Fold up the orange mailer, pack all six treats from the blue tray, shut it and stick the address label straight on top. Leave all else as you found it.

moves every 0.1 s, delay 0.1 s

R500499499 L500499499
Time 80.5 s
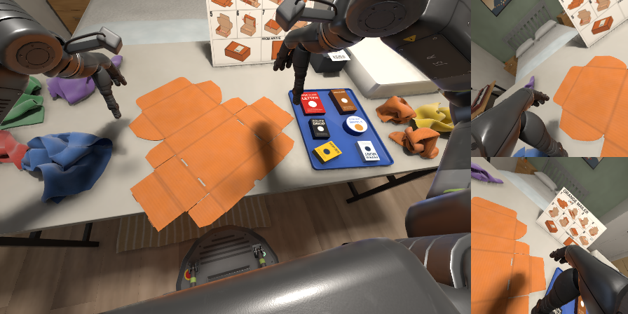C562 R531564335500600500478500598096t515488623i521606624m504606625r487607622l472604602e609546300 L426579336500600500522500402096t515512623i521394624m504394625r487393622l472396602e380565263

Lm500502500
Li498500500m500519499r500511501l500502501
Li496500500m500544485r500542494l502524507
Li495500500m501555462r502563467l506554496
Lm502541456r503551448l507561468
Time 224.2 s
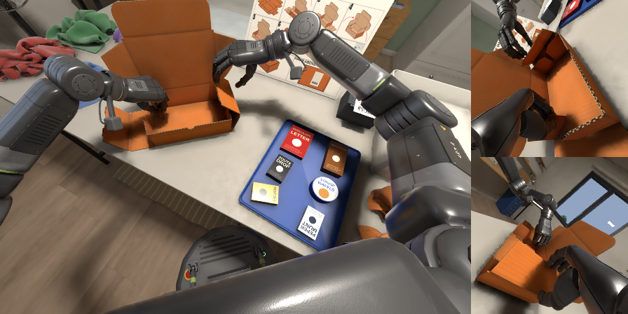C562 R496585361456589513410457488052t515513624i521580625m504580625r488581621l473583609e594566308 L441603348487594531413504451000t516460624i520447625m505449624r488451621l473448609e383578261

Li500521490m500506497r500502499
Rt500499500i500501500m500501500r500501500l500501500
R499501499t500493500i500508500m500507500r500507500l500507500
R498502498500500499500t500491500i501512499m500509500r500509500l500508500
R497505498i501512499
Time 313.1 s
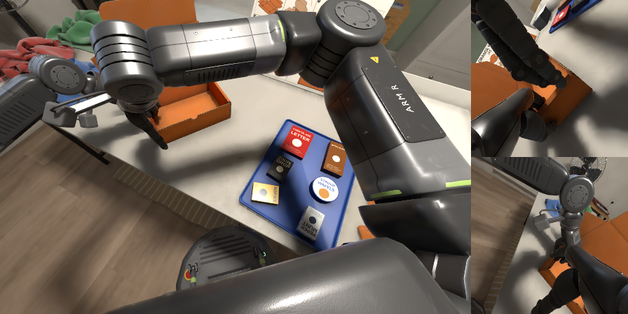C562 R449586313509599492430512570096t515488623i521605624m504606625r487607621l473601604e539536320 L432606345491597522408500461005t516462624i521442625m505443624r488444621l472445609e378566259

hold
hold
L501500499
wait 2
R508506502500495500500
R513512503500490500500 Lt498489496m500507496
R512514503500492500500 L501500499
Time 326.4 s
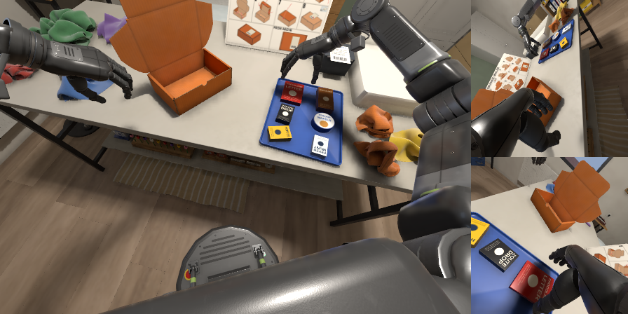C562 R557595381500600500404500528090t515494625i521600626m504599626r487600622l473598606e603554304 L425577334491597522408500461042t515482624i521425625m504425625r488425621l472423609e371554252

hold
R501513497500502500500
R501526494500504500500
R501529494500504500500e507509494
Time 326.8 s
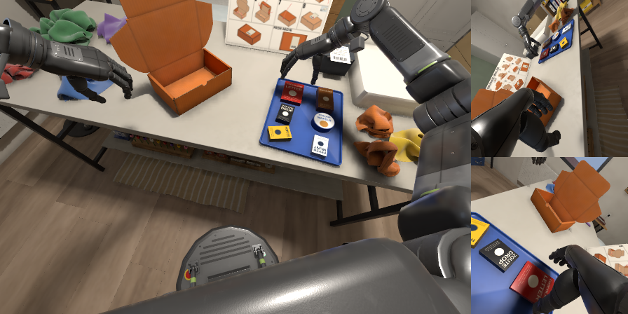C562 R557596380500600500404500529090t515494625i521600626m504599626r487600622l473598606e604555303 L425577334491597522408500461042t515482624i521425625m504425625r488425621l472423609e371554252

R501522496
R500518498
R500515499
R500508499
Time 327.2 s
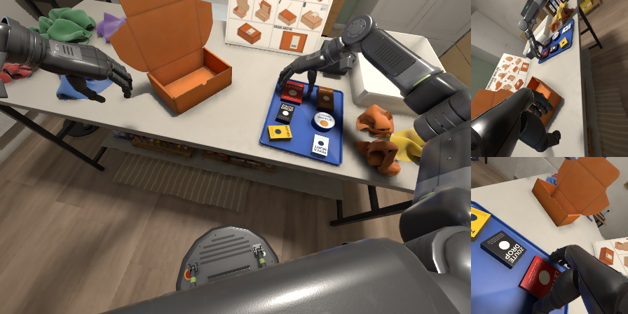C562 R557606378500600500405500532090t515494625i521600626m504599626r487600622l473598606e606558301 L425577334491597522408500461042t515482624i521425625m504425625r488425621l472423609e371553252

R500502499
hold
hold
Rt500504500i500496500m500496500r500495500l500495502
hold
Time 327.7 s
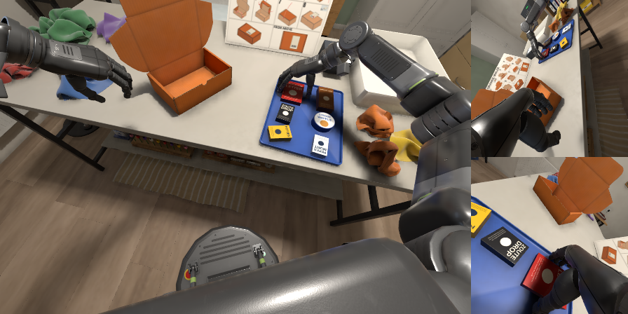C562 R557609379500600500405500532090t515495625i521600626m504599626r487600622l473597606e606559301 L425577334491597522408500461042t515482624i521425625m504425625r488425621l472423609e371554252

Rt500504500m500496500r500495500l499495502
Rt500503500i500497500m500495500r500495500l499494501
Rt500504500i500497500r500495500l499496500
Ri500497500m500495500r500495500l500498500
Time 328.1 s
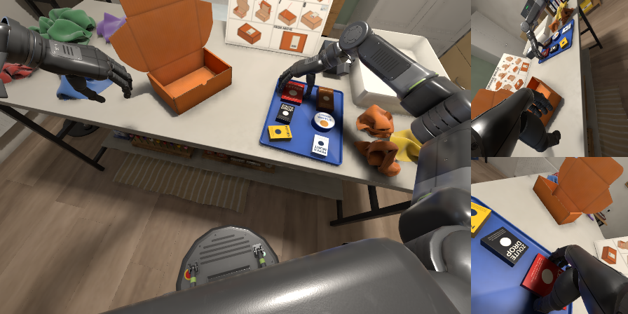C562 R557609379500600500405500532079t515500625i521594626m504593626r487593621l473586610e606559301 L425577334491597522408500461042t515482624i521425625m504425625r488425621l472423609e371554252

Rt500503500i500497500m500495500r500495500l499502499
Rt500503500i500497500m500495500r500495500l499503498
Rt500499500i500497500m500500499r501500500l499503498
Ri500497500m500501500r500501500l499507498
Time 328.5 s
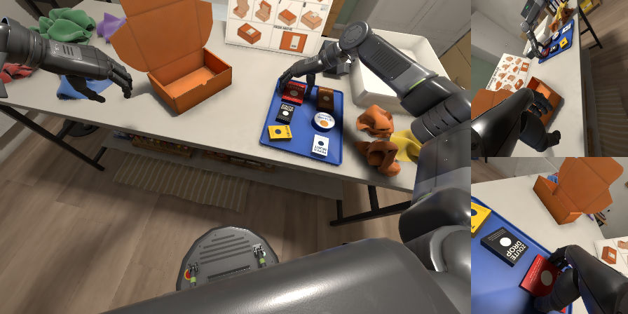C562 R557609379500600500405500532073t515501625i521590626m504589626r487588622l473582611e606559301 L425577334491597522408500461042t515482624i521425625m504425625r488425621l472423609e371554252

Ri500497500l499508498
Ri500497500
Rt500504500i500500499m500499500r500499500
Rt500511501i500497500m500497500
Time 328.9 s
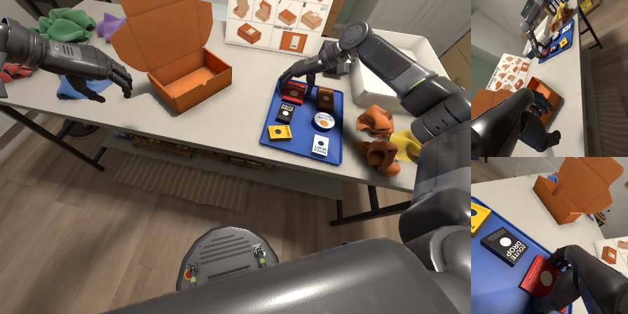C562 R557609379500600500405500532074t515500625i521588626m504590626r487589621l472589609e606559301 L425577334491597522408500461042t515482624i521425625m504425625r488425621l472423609e371554252

Rt500518500i500494500m500495499r500498500
Ri500491500r500497500
R499491499t500517499i500490500m500494499
R499478499i500489500m500493499
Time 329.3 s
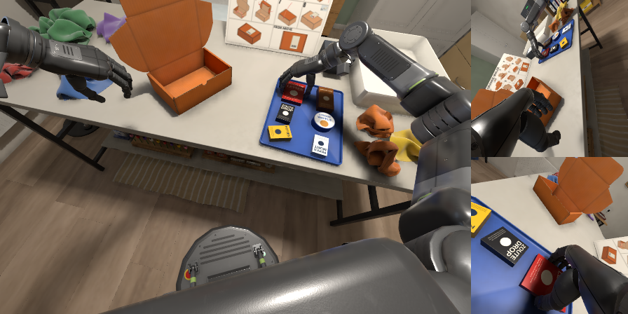C562 R557609379500600500405500532070t515504625i521589625m504589625r487589621l472590609e606559301 L425577334491597522408500461042t515482624i521425625m504425625r488425621l472423609e371554252

R500462499m500493500r500497500
R500451499
R489455500500502500500t500517500m500494500r500497500
R469472503500506500500e489487510
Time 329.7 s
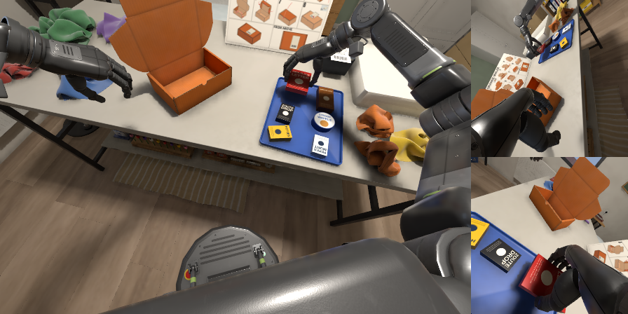C562 R557594379500600500405500533070t515503624i521588625m504588625r487588621l472590609e606555301 L425577334491597522408500461042t515482624i521425625m504425625r488425621l472423609e371554252

R453488504500509500500e484492513
R446492505500510500500e480494515
R446493505500510500500e477496517
R446493506500510500500e474495517
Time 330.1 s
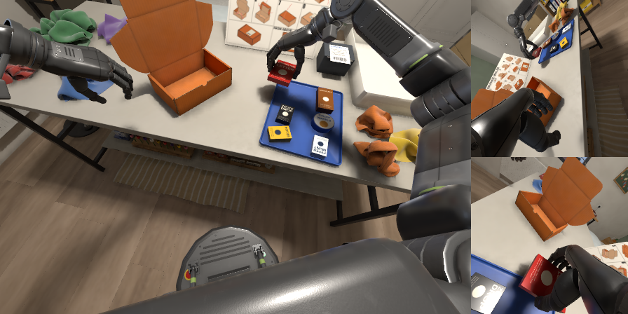C562 R538589381500600500410500544070t515503624i521588625m504588625r487588621l472590609e601551306 L425578334491597522408500461042t515482624i521425625m504425625r488425621l472423609e371554252

R447493506501510500500
R447493505501510500500
R446496505501509500500
R446497506500509500500
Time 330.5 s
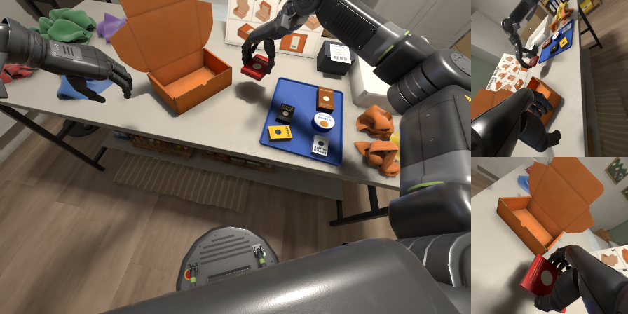C562 R516587384500600500417500556070t515503624i521588625m504588625r487588621l472590609e589549313 L425577334491597522408500461042t515482624i521425625m504425625r488425621l472423609e371554252

R447499506500509500500e459493514
R447499505501508500500e457492512
R447498505501508500500e454494510
R447498505501508500500e451496508
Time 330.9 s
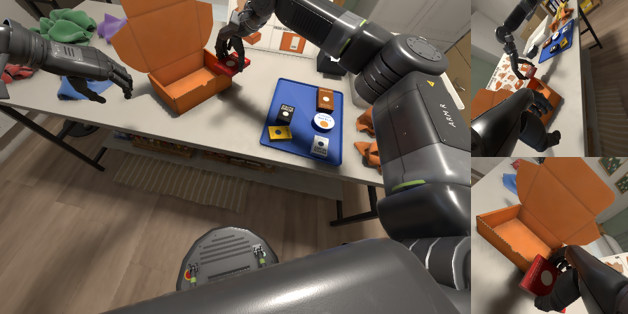C562 R494587387501600500425501566070t515503624i521588625m504588625r487588621l472590609e573547319 L425578334491597522408500461042t515482624i521425625m504425625r488425621l472423609e371554252

R450501506501508500500e450497505
R452504507501507501500e448499502
R463515507501506501500
R477531508
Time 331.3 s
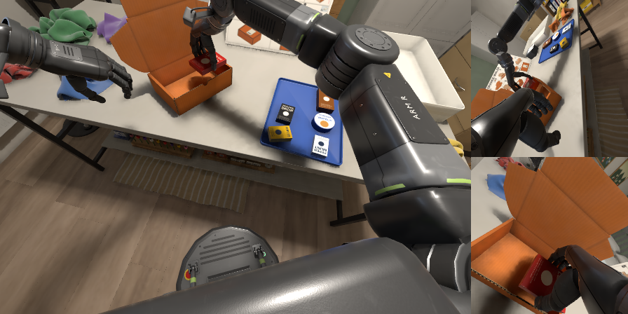C562 R474588390500600500432500573070t515503624i521588625m504588625r487588621l472590609e553545321 L425577334491597522408500461042t515482624i521425625m504425625r488425621l472423609e371554252

R490542508
R497543506
R499535503
R500525501
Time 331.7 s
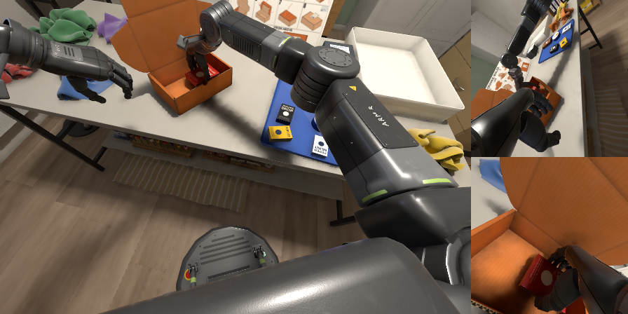C562 R469605393500600500433500575070t515503624i521588625m504588625r487588621l472590609e542553320 L425578334491597522408500461042t515482624i521425625m504425625r488425621l472423609e372554252

R500513500
hold
hold
hold
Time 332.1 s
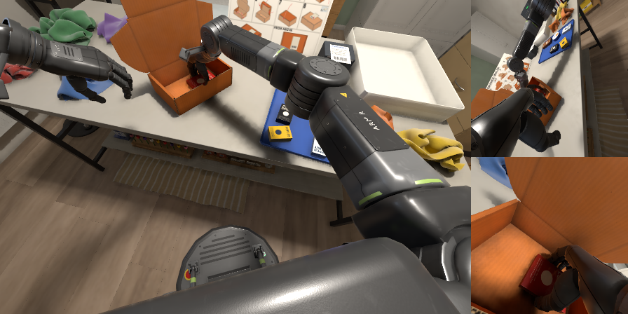C562 R469610393500600500433500575070t515503624i521588625m504588625r487588621l472590609e540557320 L425577334491597522408500461042t515482624i521425625m504425625r488425621l472423609e371554252

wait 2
R503499498
Rt499517500r501497500
R503499499
hold
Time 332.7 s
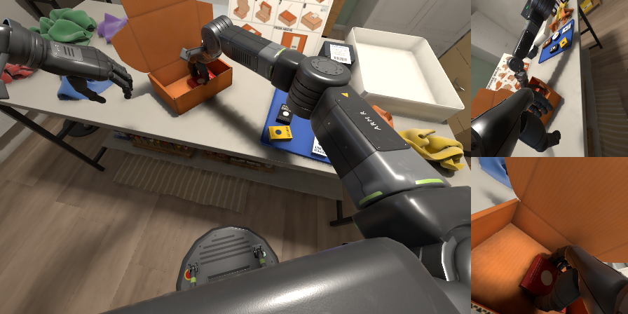C562 R469610393500600500433500575070t515503624i521588625m504588625r487588621l472590609e541557320 L425578334491597522408500461042t515482624i521425625m504425625r488425621l472423609e372554252

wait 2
Rt499509500i500496500m500497499r500499500
Rt501500500i500500501m500499500r500500501
Rt500499500i500501500m500501500r500501500l500501500
Rt500499500i500501500m500502500r500502500l500502499
Rt500499500i500502499m500503500r500503499l500503499
Rt500498500i500503500m500503500r500503500l500504499
Rt500494500i500507500m500507500r500507500l499507497
Rt500496500
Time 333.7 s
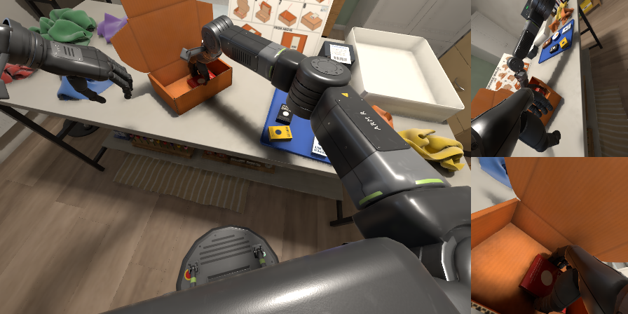C562 R469610393500600500433500575076t515500624i521591625m504591625r488591621l472592608e541557320 L425578334491597522408500461042t515482624i521425625m504425625r488425621l472423609e371554252

Rt500499500l500505498
Rm500501500
hold
hold
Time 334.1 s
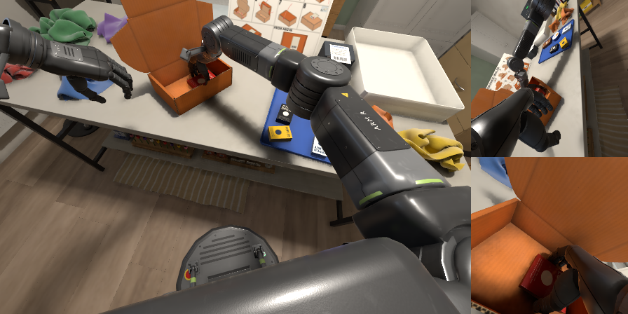C562 R469610393500600500433500575085t515497624i521597625m504597625r488597622l472596606e541557320 L425577334491597522408500461042t515482624i521425625m504425625r488425621l472423609e372554252

R501491498
R502478498
R504463496500500500500e507479503
R509452492
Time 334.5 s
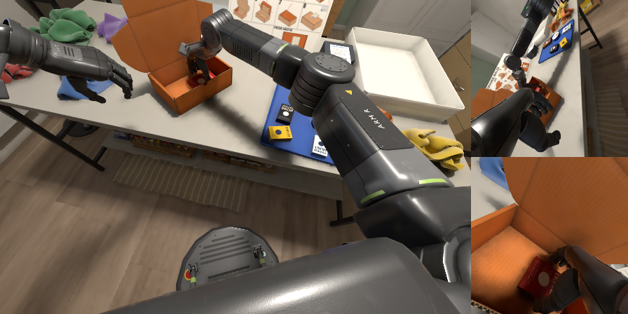C562 R469607393500600500433500575085t515497624i521597625m504597625r488597622l472597606e542555320 L425578334491597522408500461042t515482624i521425625m504425625r488425621l472423609e372554252

R517453488500499500500
R528462487500497500500
R540477488499495500500
R550489489499494500500
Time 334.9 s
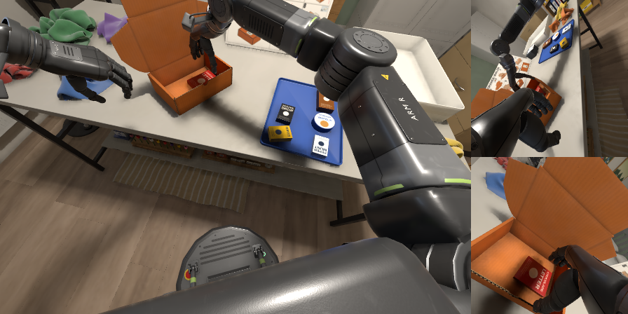C562 R477588389500600501432500573085t515497624i521597625m504597625r488597622l472597606e553546321 L425577334491597522408501461042t515482624i521425625m504425625r488425621l472423609e372554252

R556496490499493500500e553502493
R558499490499492500500e552503489
R557499490500492500500e548504487
R557499490500492500500e545506485
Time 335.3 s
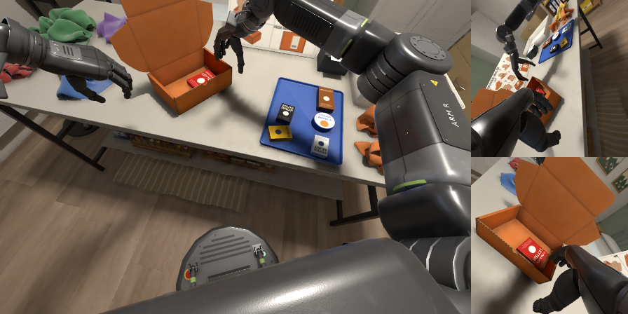C562 R499587385500600500425500566085t515497624i521597625m504597625r488597622l472597606e574546319 L425577334491597522408500461042t515482624i521425625m504425625r488425621l472423609e371554252

R558500490499492500500e542506483
R557499490499492500500e537505483
R557499490499491500500e535506480
R556499490499491500500e531505481
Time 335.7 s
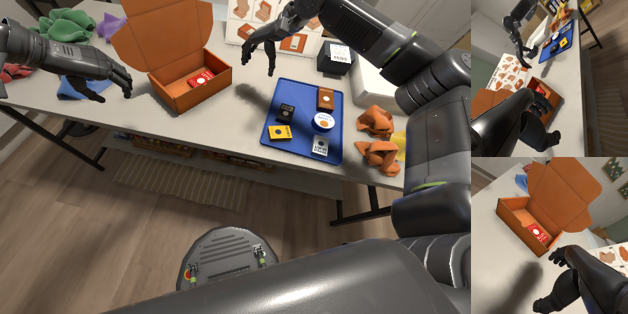C562 R522586381500600501418500557085t515497624i521597625m504597625r488597622l472597606e592548311 L425577334491597522408500461042t515482624i521425625m504425625r488425621l472423609e371554252

R557500490499491500500e528503481
R557500490500491500500
R557499491500491500500
R555499490499491500500
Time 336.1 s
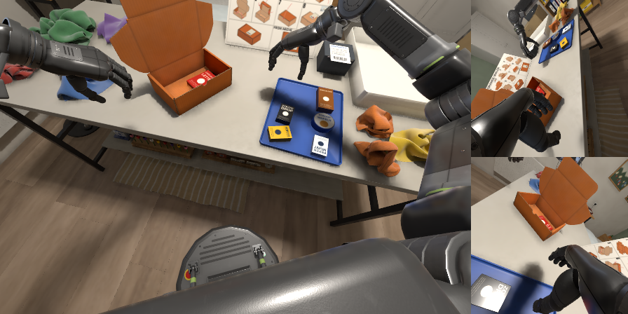C562 R545587377500600501411499545085t515497624i521597625m504597625r488597622l472597606e605550303 L425577334491597522408500461042t515482624i521425625m504425625r488425621l472423609e371554252

R556499490499491499500
R556500490500491499500
R556499490500491500500
R555499490500491500500e509496491
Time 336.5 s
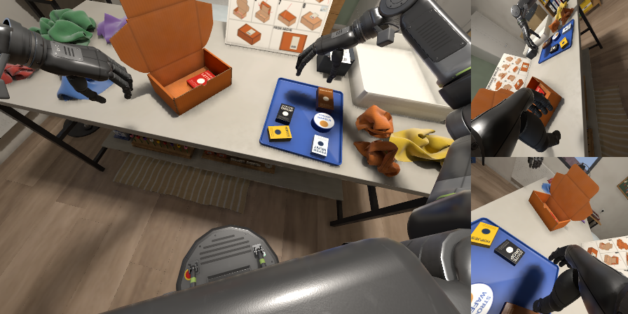C562 R569587373500600501406500534085t515497624i521597625m504597625r488597622l472597606e612551296 L425577334491597522408500461042t515482624i521425625m504425625r488425621l472423609e371554252

R547507492500492500500
R534520494500494499500
R519525496499496499500
R508513498
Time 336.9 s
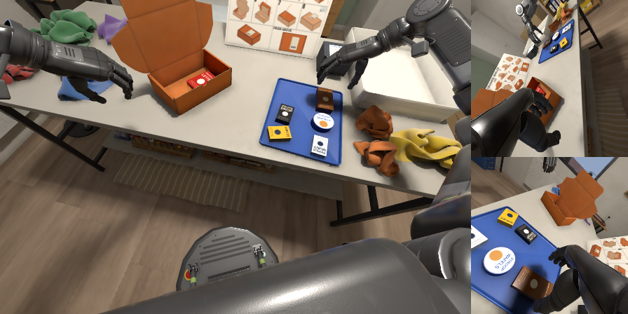C562 R586593371500600500403500524085t515497624i521597625m504597625r488597622l472597606e615552292 L425578334491597522408500461042t515482624i521425625m504425625r488425621l472423609e371554252

hold
hold
hold
hold
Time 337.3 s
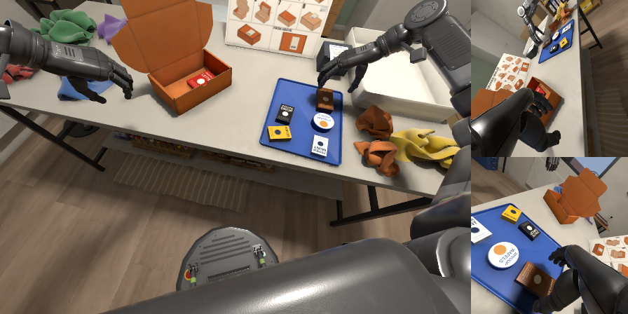C562 R587595370500600500403500523085t515497624i521597625m504597625r488597622l472597606e615553292 L425578334491597522408500461042t515482624i521425625m504425625r488425621l472423609e371554252

R498499499
R497499499
hold
hold
R499498499
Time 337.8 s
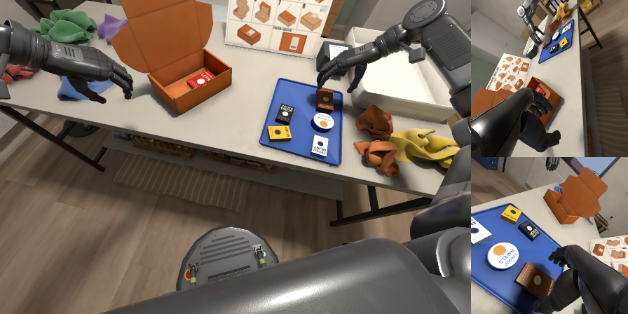C562 R587595370500600500403500523085t515497624i521597625m504597625r488597622l472597606e615553292 L425578334491597522408500461042t515482624i521425625m504425625r488425621l472423609e371554252

hold
R499499499t500503500i500498500m500498500r500498500l500498501
R499505499500501500500t500506500i500495500m500495500r500495500l500496502
R499513499500502500500i500495500
R500517499500502500500t499504500i500495500m500495500r500496500l500496501
R499517498501502500500t500505500m500499500l500498501
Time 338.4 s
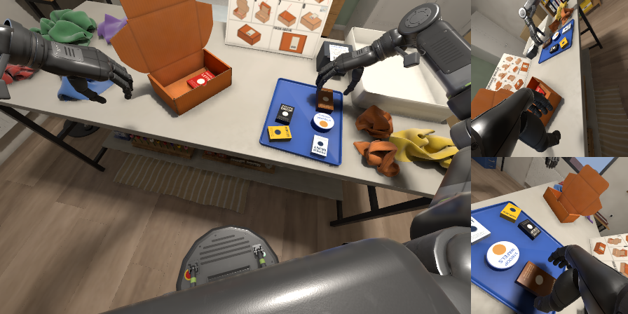C562 R586598371500600500403500524075t516502624i521592625m504593625r488593622l472594607e616554292 L425578334491597522408500461042t515482624i521425625m504425625r488425621l472423609e371554252

R499517498501502500500t500501500i500499500m500499500
R499517499m500499500l500499500
R499516499l500499500
R499515499500500500500
